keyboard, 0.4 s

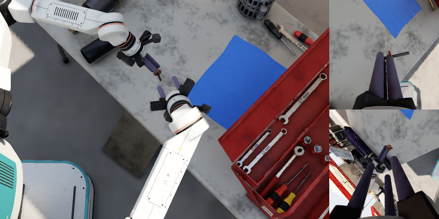R 54 1066 464, -17 67 73, 53 68 -50, 46. L 11 1212 601, 58 79 -20, 25 -41 -88, 9. Camera 1309, 3 94 34, 100 -4 0

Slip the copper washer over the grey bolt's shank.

L> a15 f44 w43 i13 q3 j4 x9
